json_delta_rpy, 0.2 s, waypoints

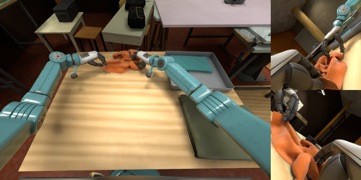R 733 -12 752, 38 32 -87, 66 56 50, 54, tips 15 12 124, 21 81 125, 4 82 125. L 697 190 777, 31 -47 -83, -46 69 -56, 0, tips 15 -39 126, 21 -53 126, 5 -50 127. Base. Head 0 55. Camera 199 0 1218, 57 0 -82, 0 -100 0

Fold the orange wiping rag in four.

{"right": {"position": {"x": -0.3, "y": -0.1, "z": -1.3}, "grip": 0.59, "thumb": {"thumb_x": 0.0, "thumb_y": -2.7, "thumb_z": 0.0}, "index": {"index_x": 0.0, "index_y": 0.2, "index_z": 0.0}, "middle": {"middle_x": 0.0, "middle_y": 0.1, "middle_z": 0.0}}, "left": {"position": {"x": -1.0, "y": 9.0, "z": -1.0}, "rotation": {"roll": 0.0, "pitch": 0.1, "yaw": 0.0}, "thumb": {"thumb_x": 3.9, "thumb_y": -38.0, "thumb_z": -19.7}, "index": {"index_x": -2.7, "index_y": 24.1, "index_z": -12.6}, "middle": {"middle_x": 0.2, "middle_y": 14.5, "middle_z": -8.3}}, "base": {"forward": -0.1, "left": -0.1, "turn_left": 0.0}, "head": {"pan": -0.1, "tilt": 0.0}}
